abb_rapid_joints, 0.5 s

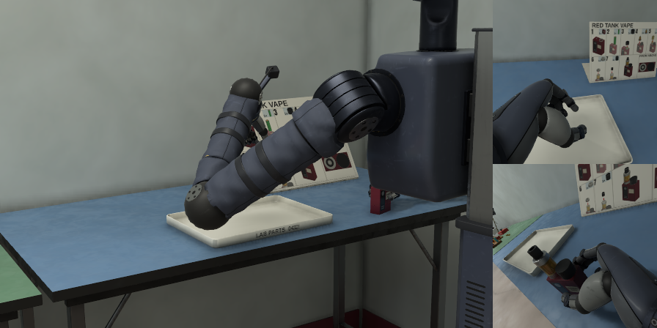R joints 22 78 -58 94 -7 40 135, 433 -292 47, -15 89 -43, 99 17 0, 41, tips 15 19 125, 23 75 126, 6 75 125, -10 40 66, -21 39 59. L joints 43 32 -33 122 48 -80 70, 522 57 220, 1 -63 -78, -100 -2 -1, 15, tips 15 -25 124, 15 -67 126, 6 -43 74, -10 -40 66, -22 -39 60. Torso joints 629. Base. Camera -810 1141 532, 77 -60 -21, -62 -79 -2
T_ROB_R: MoveAbsJ [22.3,78.2,-58.4,94.0,-7.4,40.3,135.2], vmax, fine, tool0;
T_ROB_R: g_MoveTo 41.2;
T_ROB_R: Set_thumb [15.0,18.6,124.6];
T_ROB_R: Set_index [23.3,74.8,125.8];
T_ROB_R: Set_middle [6.0,74.9,125.2];
T_ROB_R: Set_ring [-9.8,40.2,66.4];
T_ROB_R: Set_little [-20.9,39.1,59.4];
T_ROB_L: MoveAbsJ [43.0,32.5,-32.7,121.8,47.7,-79.9,69.5], vmax, fine, tool0;
T_ROB_L: g_MoveTo 15.0;
T_ROB_L: Set_thumb [15.0,-25.3,124.2];
T_ROB_L: Set_index [15.2,-67.2,125.6];
T_ROB_L: Set_middle [6.3,-43.4,74.2];
T_ROB_L: Set_ring [-9.8,-40.4,65.8];
T_ROB_L: Set_little [-21.6,-39.1,59.6];
Set_torso [628.7];
Set_base [0.0,0.0,0.0];

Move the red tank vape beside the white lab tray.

T_ROB_R: MoveAbsJ [22.4,78.2,-58.4,94.0,-7.4,40.3,135.3], vmax, fine, tool0;
T_ROB_R: g_MoveTo 11.4;
T_ROB_R: Set_thumb [15.2,29.5,124.6];
T_ROB_R: Set_index [23.4,63.8,125.5];
T_ROB_R: Set_middle [5.9,65.1,125.2];
T_ROB_R: Set_ring [-9.8,40.3,66.6];
T_ROB_R: Set_little [-21.5,39.1,59.0];
T_ROB_L: g_MoveTo 15.1;
T_ROB_L: Set_thumb [15.3,-26.0,125.0];
T_ROB_L: Set_index [15.0,-67.7,125.6];
T_ROB_L: Set_middle [6.2,-43.7,73.9];
T_ROB_L: Set_ring [-9.9,-40.5,65.9];
T_ROB_L: Set_little [-21.4,-39.1,59.7];
